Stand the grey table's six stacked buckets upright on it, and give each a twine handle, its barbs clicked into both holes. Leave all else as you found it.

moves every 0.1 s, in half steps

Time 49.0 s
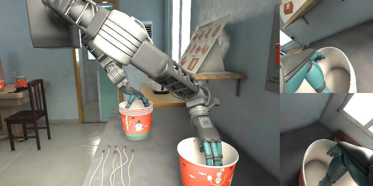C512 R549585389500600500508500400096t515488623i521605625m504607625r487607621e485491368 L491575495500600500416500446096t509525617i523384620m504375620r485377615e444516569

Re504494499 Le561450505
Le558446500
Le557444495
Le557442491
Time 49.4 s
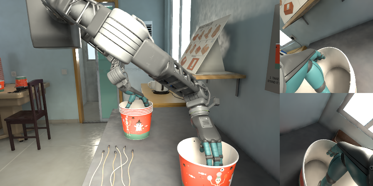C512 R549585389500600500508500400096t515488623i521605625m504607625r487607621e486490368 L491575495500600500416500446096t509525617i523384620m504375620r485377615e457504569

Le553440486
Le551438480
L499500498e548436475
Le543440474
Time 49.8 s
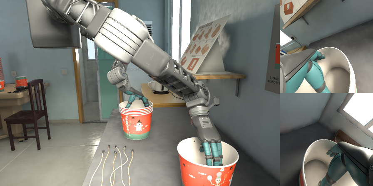C512 R549585389500600500508500400096t515488623i521605625m504607625r487607621e486490368 L491575495500600500416500446096t509524617i523384620m504375620r485376614e468491565

hold
Le508488494
L500500500
hold
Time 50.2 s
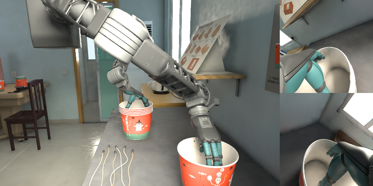C512 R549585389500600500508500400096t515488623i521605625m504607625r487607621e486490368 L491575495500600500416500446096t509524617i523384620m503375620r485376614e471486563

hold
L500488500
L500472500e493504514
L500446500e492498524
